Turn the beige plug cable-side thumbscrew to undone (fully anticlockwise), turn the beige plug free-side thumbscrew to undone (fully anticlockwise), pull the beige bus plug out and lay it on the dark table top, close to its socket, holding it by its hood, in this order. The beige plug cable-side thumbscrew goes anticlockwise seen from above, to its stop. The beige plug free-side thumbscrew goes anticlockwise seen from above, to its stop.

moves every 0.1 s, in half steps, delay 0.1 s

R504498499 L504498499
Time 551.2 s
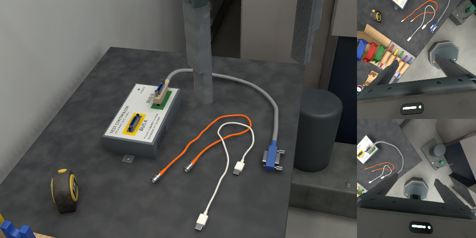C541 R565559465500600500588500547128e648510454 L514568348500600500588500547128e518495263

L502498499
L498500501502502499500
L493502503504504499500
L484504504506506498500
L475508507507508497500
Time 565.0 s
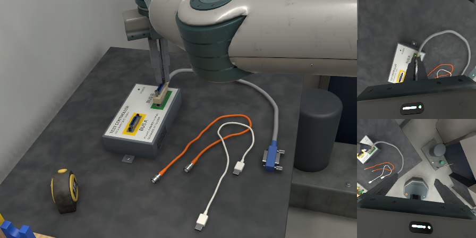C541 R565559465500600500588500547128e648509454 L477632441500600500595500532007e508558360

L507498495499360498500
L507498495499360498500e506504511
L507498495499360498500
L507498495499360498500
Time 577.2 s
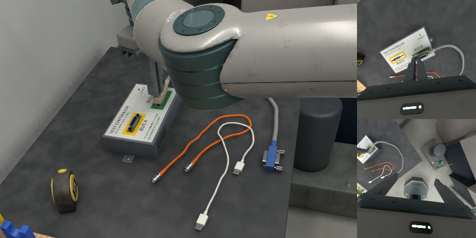C541 R565559465500600500588500547128e649509454 L473632430500600501549499587007e503559348

L507496495499360498500e505506513
L507496497499360498500e505506513
L506496498499360498500e507508512
L506496498499358498500
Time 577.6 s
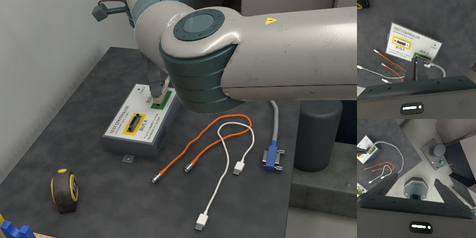C541 R565559465500600500588500547128e649509455 L473632430500600501469499595007e503560348

L506496498499384498500
L506496498500428500500
L506496498500468500500
hold
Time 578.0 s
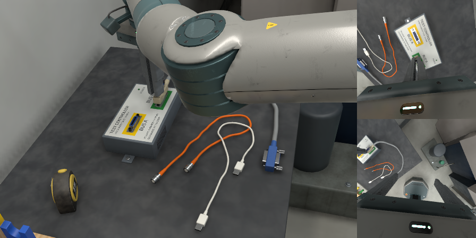C541 R565559465500600500588500547128e649509454 L474632430500600500415500553007e503562349

hold
hold
L506496498500500500510
hold
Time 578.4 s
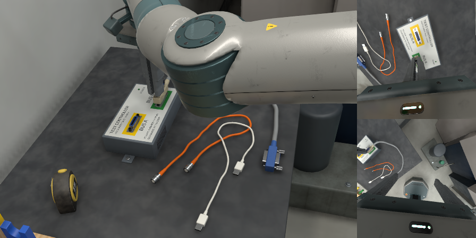C541 R565559465500600500588500547128e649509454 L474632430500600500413500549007e503562349

hold
hold
L502498499500508500500
L502498499500546500500
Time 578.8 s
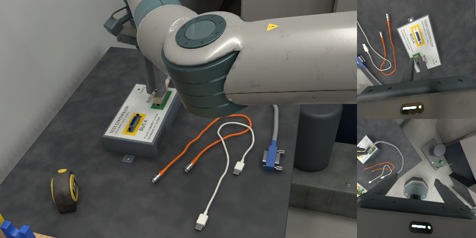C541 R565559465500600500588500547128e648509454 L474632429500600500413500550017e503562348

L504498499500590500500
L504496499500622500500e502490510
L504496499500634500500
L502496499500638500500
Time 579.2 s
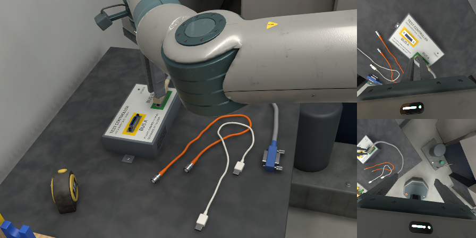C541 R565559465500600500588500547128e648509454 L474632429500600500450500586017e503561349

L504498499500640500500
L504496499501640502500e501492508
L504496499501640502500
L504496499501640502500
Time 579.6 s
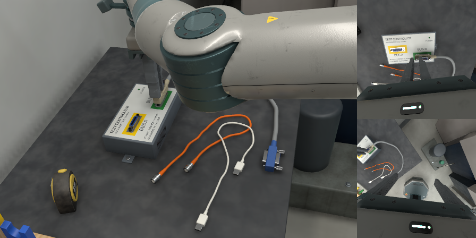C541 R565559465500600500588500547128e648509454 L474632429500600500530500595017e503560349

L502496499500640500500
L502496499500640500500
L502498499500640500500e504494509
L504498499501638502500
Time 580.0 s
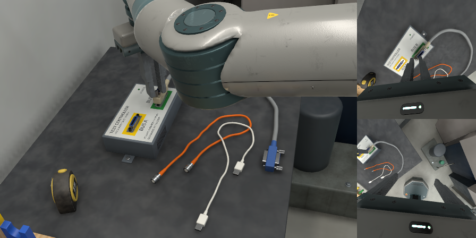C541 R565559465500600500588500547128e648509454 L474632429501600500591499541017e503559349

L503496497501638502500
L504496499501640502500
L504496499500640500500e503494514
L504498499500640500500
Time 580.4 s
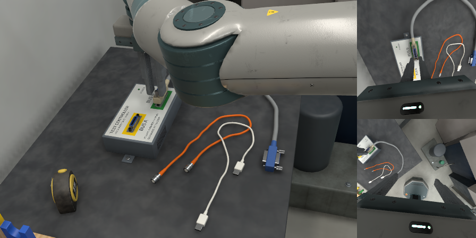C541 R565559465500600500588500547128e648509454 L474632429500600500592500460017e502558348

L502496499500640500500
L502496499501640502500e502492510
L502496499501632502500
L504496499501592502500
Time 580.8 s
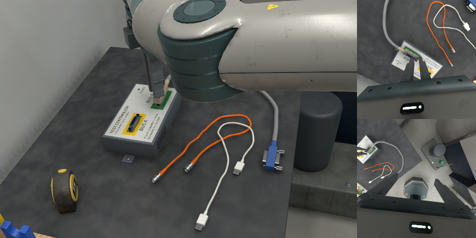C541 R565559465500600500588500547128e648509454 L474632430500600500532500405017e502556349

L504498499500548500500
hold
L504496499500504500483
hold
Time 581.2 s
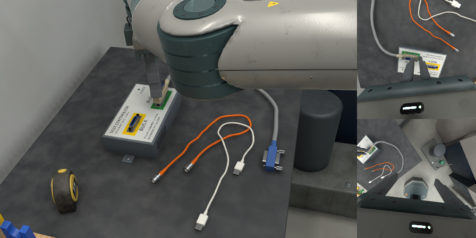C541 R565559465500600500588500547128e648509454 L474632430500600500502500400017e502556349

hold
L503496497
L503496497500492500500
L503496497500452500500
L503496497500408500500
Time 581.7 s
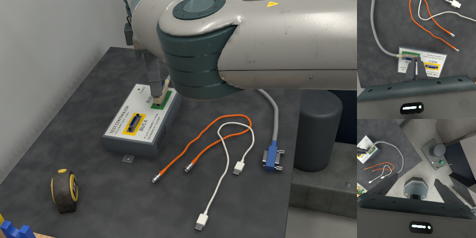C541 R565559465500600500588500547128e648509454 L474632430500600500502500400007e502556349

L503496497500376500500
L503496497500366500500e504502509
L503496497500362500500
L503496497499360498500
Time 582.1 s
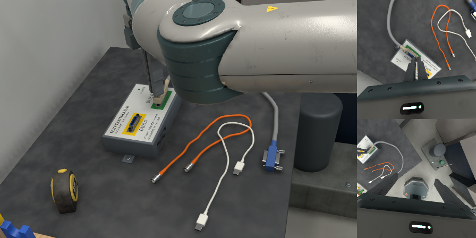C541 R565559465500600500588500547128e648509454 L474632430500600501560500420007e502557349

L504496494499360498500
L504496494499360498500
L504496494497360499500e506504515
L504496494497358499500
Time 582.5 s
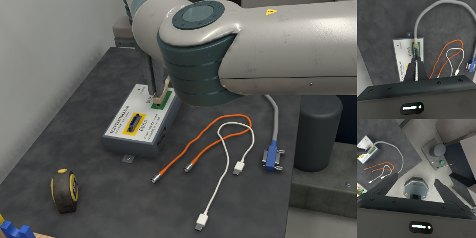C541 R565559465500600500588500547128e648509454 L474632430500600501600500491007e502558348

L506496493497358499500
L507496495499360498500
L507496495499360498500
L507496495499360498500e505504513
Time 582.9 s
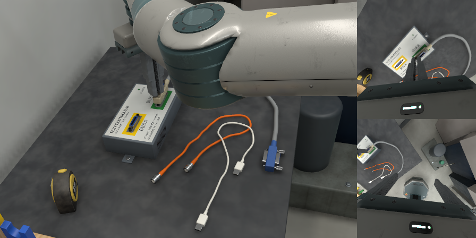C541 R565559465500600500588500547128e649509455 L473632430499600501573500568007e503559348

L507496495499360498500
L507496495499360498500
L507496495499360498500
L507496497499360498500
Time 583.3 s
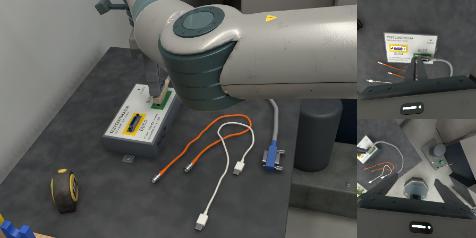C541 R565559465500600500588500547128e649509455 L473632430499600500499500600007e503559348

L507496497499360498500e507506512
L507496497501366497500
L507496497501406497500
L506496498499450498500
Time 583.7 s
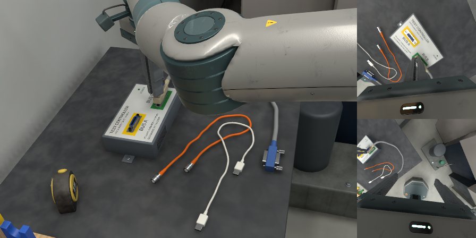C541 R565559465500600500588500547128e649509455 L473632429500600500426500567007e503561349

hold
hold
hold
L506496500500500500500
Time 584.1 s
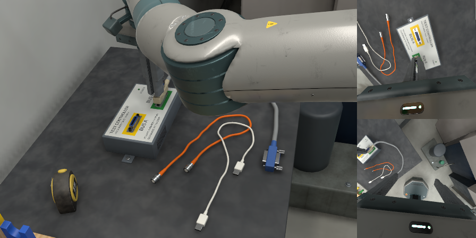C541 R565559465500600500588500547128e649509454 L473632429500600500413500549007e503561349

hold
hold
L506496500500500500510
hold
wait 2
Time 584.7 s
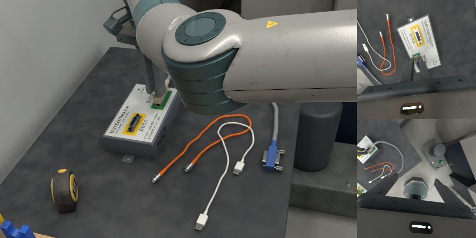C541 R565559465500600500588500547128e648509454 L474632429500600500413500549017e503561349

L504498499500526500500
L504498499500570500500
L504496499500610500500
L502496499500630500500
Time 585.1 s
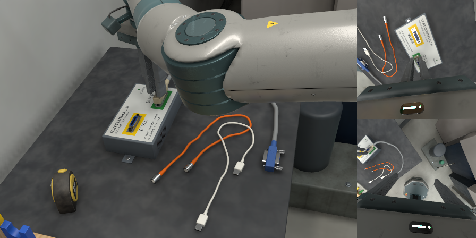C541 R565559465500600500588500547128e648509454 L474632429500600500421500562017e503561349

L502496499500636500500e503490507
L504498499500640500500
L503498497500640500500
L503496497500640500500
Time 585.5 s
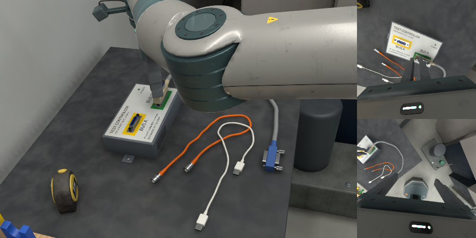C541 R565559465500600500588500547128e648509454 L474632430500600500489500599017e503560349

L502496499502640499500e502492510
L502496499503640501500
L502496499501638502500
L504498499501638502500
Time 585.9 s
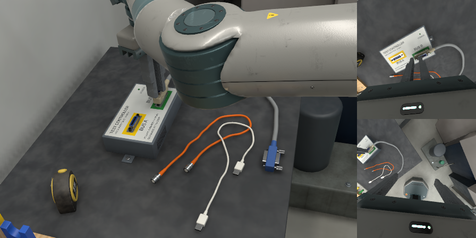C541 R565559465500600500588500547128e648509454 L474632430501600500567499575017e503559349

L504496499500640500500
L504498499500640500500e502492512
L504496499500640500500
L504496499501640502500
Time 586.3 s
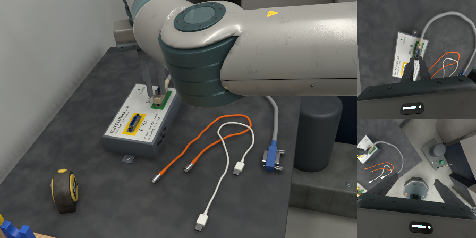C541 R565559465500600500588500547128e648509454 L474632430501600500600499501017e503558349

L502496499501640502500
L501498497501640502500
L502498499501638502500e502496512
L504496499500638500500
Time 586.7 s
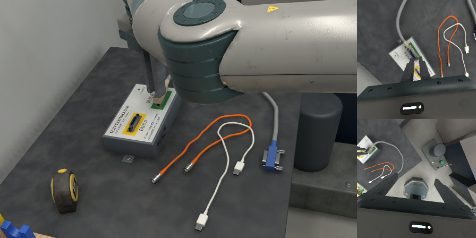C541 R565559465500600500588500547128e648509454 L474632429500600500567500426017e502557349

L504496499500614500500
L504496499500570500500
hold
hold
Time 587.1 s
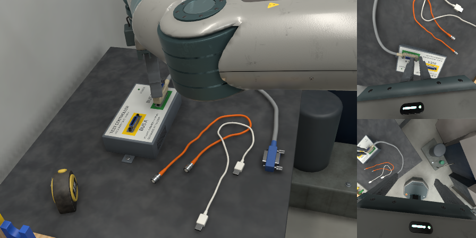C541 R565559465500600500588500547128e648509454 L474632429500600500506500400017e502556349

L504498499500502500483
hold
L503498497500500500500
hold
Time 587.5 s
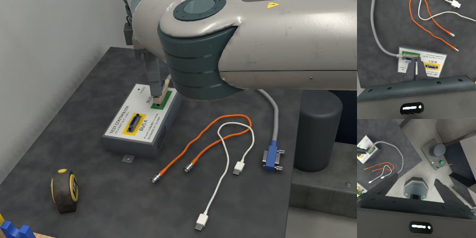C541 R565559465500600500588500547128e648509454 L474632430500600500502500400007e502556349

L503498497500474500500
L503498497500430500500
L503498497500392500500e503502507
L503498497500370500500
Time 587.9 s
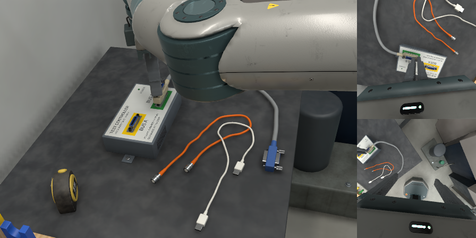C541 R565559465500600500588500547128e648509454 L474632430500600500517500401007e502556349

L503498497500362500500
L503498497499360498500
L505498496499360498500e504506511
L505498496497360499500
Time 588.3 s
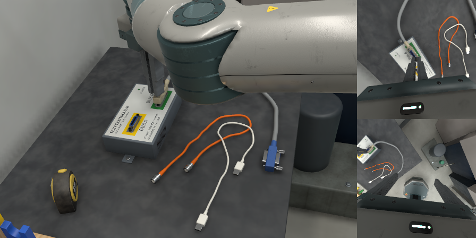C541 R565559465500600500588500547128e648509454 L474632430500600501582501442007e502557348

L505498496497360499500
L505498496497360499500
L505498496499358498500
L505498496499358498500e505506513
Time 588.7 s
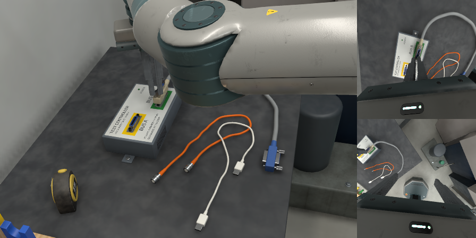C541 R565559465500600500588500547128e648509454 L474632430500600501598500522007e503558349

L507496495499360498500
L507498495499360498500
L507498495499360498500
L507496495499360498500e505506513
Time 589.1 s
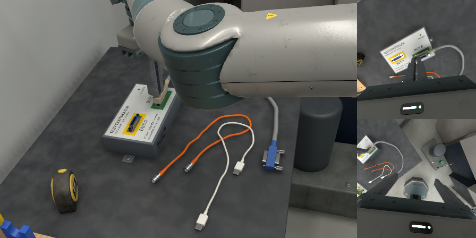C541 R565559465500600500588500547128e648509454 L473632430500600501549500587007e503559348

L507496495499360498500e505506513
L507498497499360498500e507508512
L507496497499360498500e507510512
L507496497499360498500e507510512
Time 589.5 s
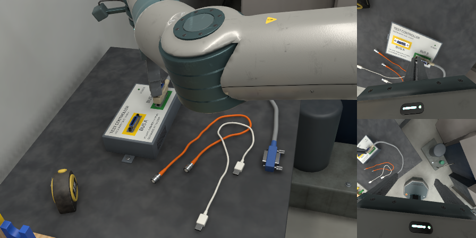C541 R565559465500600500588500547128e649509455 L473632430500600500468499595007e503560348

L506496498499368498500e508510510
L506496498499386498500
L506496498499408498500
L506498498500428500500
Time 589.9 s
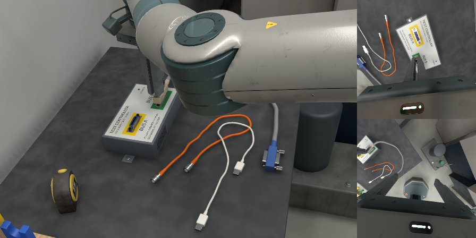C541 R565559465500600500588500547128e649509454 L474632430500600500411500545007e503561349

L506498498500450500500
hold
hold
hold
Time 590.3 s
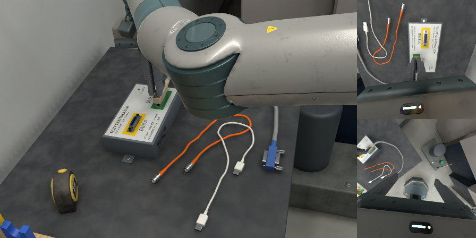C541 R565559465500600500588500547128e648509454 L474632429500600500401500513006e504563349

hold
L506498500500500500511
hold
hold
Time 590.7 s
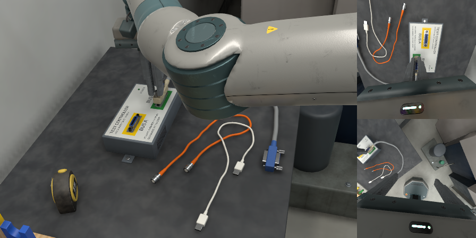C541 R565559465500600500588500547128e648509454 L474632429500600500401500511017e504563349

L502496499
L503496501500502500518
L506496511500510500500
L510496520500520500500
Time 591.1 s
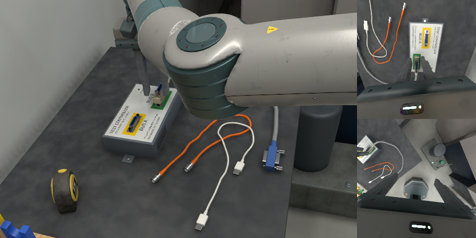C541 R565559465500600500588500547128e648509454 L474632429500600500401500512036e504563349

L513500527500526500500
L511508528500528500496
L510518520
L506526511501510502494
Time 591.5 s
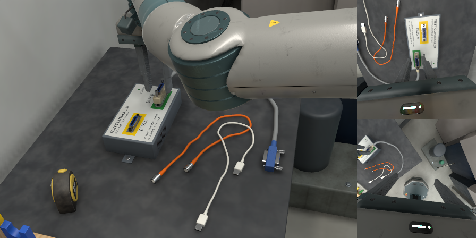C541 R565559465500600500588500547128e648509454 L475632434501600500403501525036e505563353

L503524501
L502518499501502502496
L504508499500500500500
L504502500500500500474
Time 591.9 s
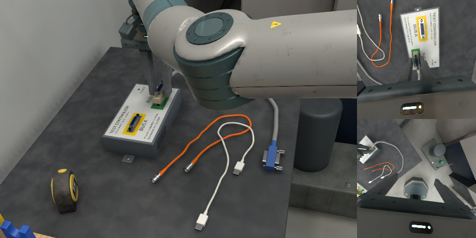C541 R565559465500600500588500547128e648509454 L475637435500600500404500529026e507565355

hold
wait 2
L506496498
L506492498
L506488498e501490508
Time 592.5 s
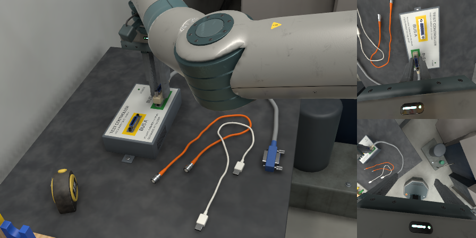C541 R565559465500600500588500547128e648509454 L475637435500600500404500529017e507565355

L506480498
L506474500
L506468500
L506460500
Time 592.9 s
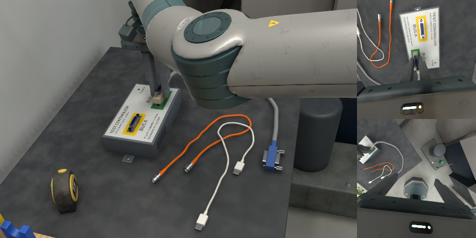C541 R565560465500600500588500547128e649509455 L475637435500600500404500529017e506564355

L506458500
L503478497
hold
L500496500
